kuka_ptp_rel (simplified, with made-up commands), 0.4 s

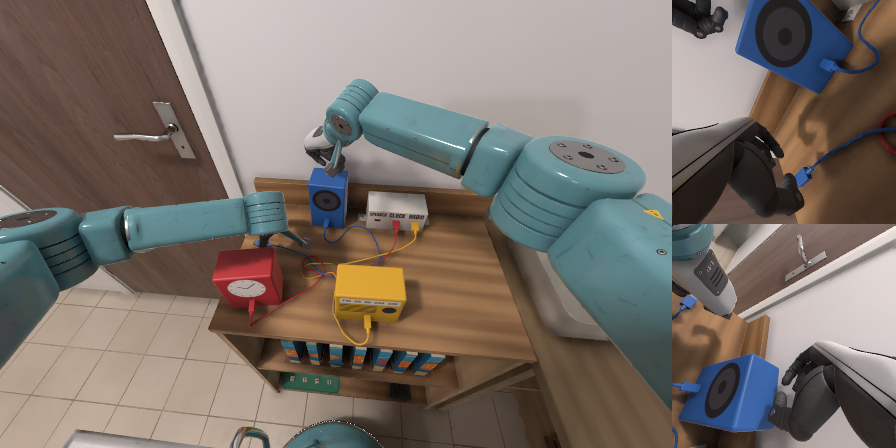R joints 94 -4 -89 51 64 -51 -1, 657 72 168, 31 -21 -93, 55 83 -1, 4, tips 18 33 107, 18 61 108, 6 43 74. L joints 72 36 -87 102 25 -90 67, 538 221 42, -3 38 -93, -100 -8 0, 15, tips 17 -25 106, 17 -68 108, 6 -43 74. Torso joints 290. Base. Head 6 49. Camera 153 8 542, 66 7 -75, 10 -100 0

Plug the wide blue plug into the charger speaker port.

R: GRIP(4.3)
L: PTP_REL {A1 -1.21, A2 -1.69, A3 0.58, A4 -3.57, A5 -0.03, A6 -4.02, A7 3.33}
